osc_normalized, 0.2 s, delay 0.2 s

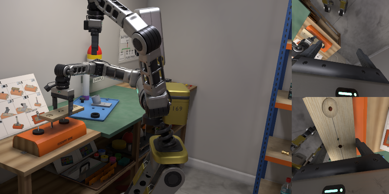R 475 -109 159, -1 0 -100, 83 -56 0, 89. L 308 147 514, 0 0 -100, 0 100 0, 110. Base. Camera 241 1430 696, -11 -95 -28, -99 10 7

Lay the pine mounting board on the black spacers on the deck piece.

[0.094, 0.010, -0.028, 0.000, 0.000, 0.000, -0.43, 0.000, 0.000, 0.000, 0.000, 0.000, 0.000, -1.00, 0.000, 0.000, 0.000]
